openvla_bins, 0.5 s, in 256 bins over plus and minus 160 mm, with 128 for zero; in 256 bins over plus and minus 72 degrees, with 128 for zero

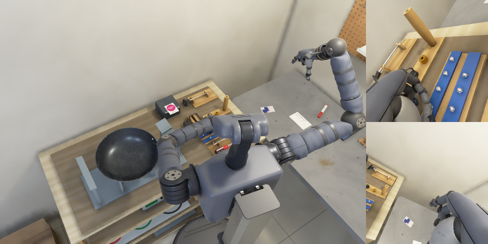R 533 -238 1372, -2 62 78, -35 -74 58, 72, tips 15 -12 123, 15 106 124, 6 44 74, -10 40 66, -21 39 59. L 177 41 1812, -2 62 79, -6 79 -62, 0, tips 18 -35 106, 20 -52 108, 7 -44 66, -10 -42 59, -21 -41 53. Base. Camera 1478, 2 -62 -78

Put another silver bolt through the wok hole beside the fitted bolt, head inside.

128 128 128 128 128 128 190 128 128 128 128 128 128 128 128 128 128 128 128 128 128 128 107 98 85 123 126 116 0 128 128 128 128 128 128 128 128 128 128 128 128 128 128 128 128 128 128
